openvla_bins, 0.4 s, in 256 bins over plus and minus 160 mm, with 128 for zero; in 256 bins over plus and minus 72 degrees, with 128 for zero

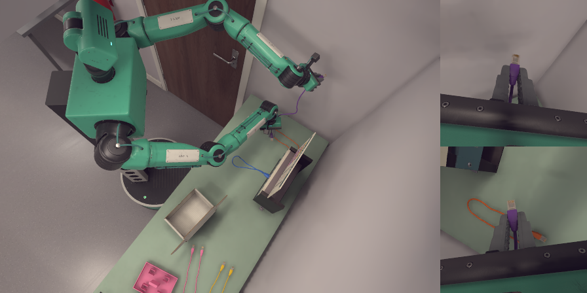R 285 -65 1378, 23 56 79, -97 5 25, 13. L 428 -297 1077, 77 -14 62, 40 86 -31, 13. Base. Camera 1396, 4 -36 -93

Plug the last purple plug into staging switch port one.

122 145 125 105 121 103 0 108 164 179 127 129 149 0 128 128 128
